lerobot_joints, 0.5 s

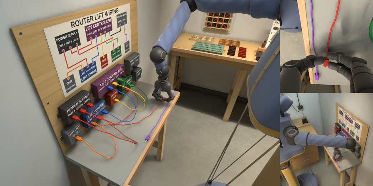R joints 86 36 -123 114 -71 -20 172, 581 -258 24, -1 -21 -98, 100 -7 0, 6, tips 0 -16 159, 15 10 160, -15 15 161. Torso joints 869. Base. Camera 332 683 768, 33 -74 -58, -91 -41 0
{"j1.pos": 85.6, "j2.pos": 36.5, "j3.pos": -122.7, "j4.pos": 114.0, "j5.pos": -70.9, "j6.pos": -19.5, "j7.pos": 172.0, "grip.pos": 4, "thumb_x.pos": 0.0, "thumb_y.pos": -16.2, "thumb_z.pos": 159.2, "index_x.pos": 15.2, "index_y.pos": 9.6, "index_z.pos": 160.2, "middle_x.pos": -15.2, "middle_y.pos": 14.7, "middle_z.pos": 160.8, "t1.pos": 868.8, "forward.pos": 0.0, "left.pos": 0.0, "turn_left.pos": 0.0}

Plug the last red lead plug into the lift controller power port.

{"j1.pos": 92.0, "j2.pos": 32.0, "j3.pos": -121.0, "j4.pos": 122.7, "j5.pos": -76.1, "j6.pos": -17.0, "j7.pos": 170.2, "grip.pos": 0, "thumb_x.pos": 0.0, "thumb_y.pos": 10.2, "thumb_z.pos": 139.1, "index_x.pos": 15.2, "index_y.pos": -12.2, "index_z.pos": 145.6, "middle_x.pos": -15.2, "middle_y.pos": -9.1, "middle_z.pos": 146.1, "t1.pos": 867.1, "forward.pos": 0.0, "left.pos": -0.1, "turn_left.pos": 0.0}
